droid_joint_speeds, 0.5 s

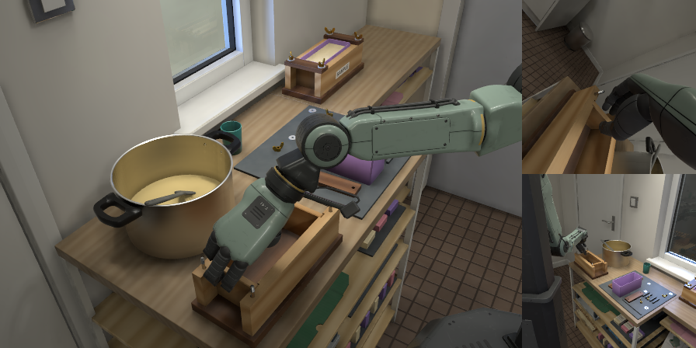R joints 7 13 76 18 -46 -60, 698 -39 106, 29 -30 -91, 79 61 5, 24, tips 19 34 149, 31 77 150, 8 78 150, -14 48 79. Torso joints 802. Base. Camera 757 498 703, -17 -78 -60, -97 24 -4

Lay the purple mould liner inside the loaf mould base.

[0.35, -0.20, 0.51, 0.24, -0.54, -0.22, 0.47, 0.000, -0.035, 0.000, 0.000, 0.035, 0.000, 0.001, 0.034, 0.000, 0.000, 0.000, 0.000, 0.000, 0.000, 0.000, 0.000]
